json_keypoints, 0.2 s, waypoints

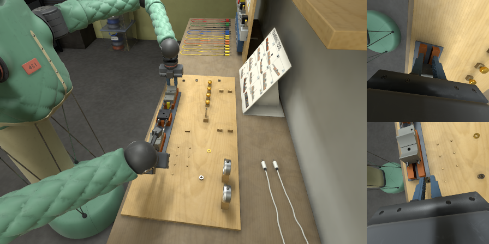R 682 -259 82, -1 59 -81, 100 1 0, 14. L 643 227 65, 0 0 -100, 100 2 0, 23. Base. Camera 866 -743 720, -13 73 -67, 99 15 -3
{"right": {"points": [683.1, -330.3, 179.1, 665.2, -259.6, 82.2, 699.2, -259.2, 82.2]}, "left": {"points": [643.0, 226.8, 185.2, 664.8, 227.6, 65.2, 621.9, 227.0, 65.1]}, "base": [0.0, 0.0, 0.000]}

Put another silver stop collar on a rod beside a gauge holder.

{"right": {"points": [674.5, -341.6, 153.0, 660.4, -244.8, 82.3, 686.4, -244.5, 82.3]}, "left": {"points": [642.7, 226.7, 185.1, 664.5, 227.5, 65.2, 621.6, 226.8, 65.1]}}
